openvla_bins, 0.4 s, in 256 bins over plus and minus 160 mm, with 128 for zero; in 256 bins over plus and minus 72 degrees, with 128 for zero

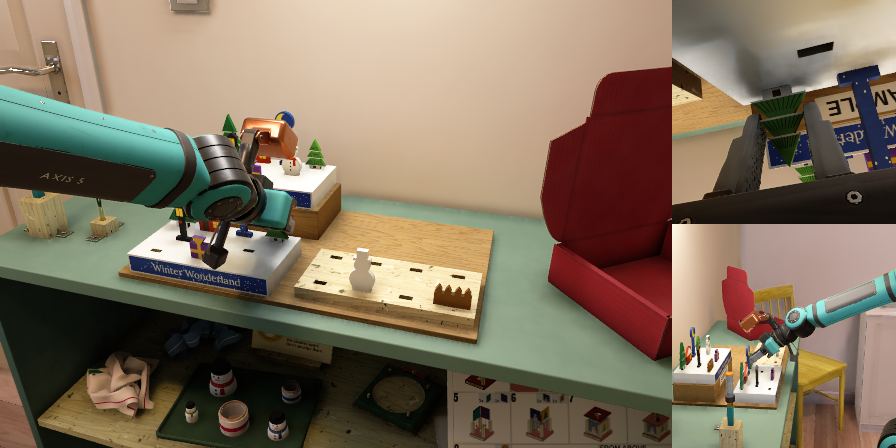R -94 0 863, 25 24 94, -95 -14 29, 30. Camera 454, -1 -90 -45

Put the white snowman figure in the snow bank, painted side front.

128 129 128 128 128 128 105
